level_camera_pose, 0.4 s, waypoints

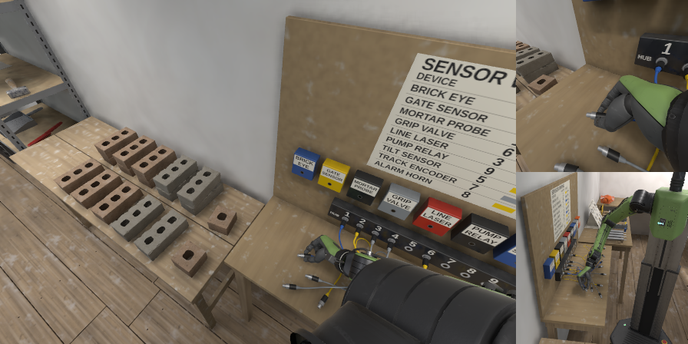R 162 749 347, -58 81 5, 22 10 97, 3, tips 15 33 125, 16 58 126, 7 45 63, -10 43 56. Base. Head -34 46. Camera 1624, 0 72 70, 100 0 0
R541687337442581505522510597003t500500500i500500500m500500500r500500500 B500500500 E500500

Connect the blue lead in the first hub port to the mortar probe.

R536680343441579514546519587000t504525490i503477490r500499500
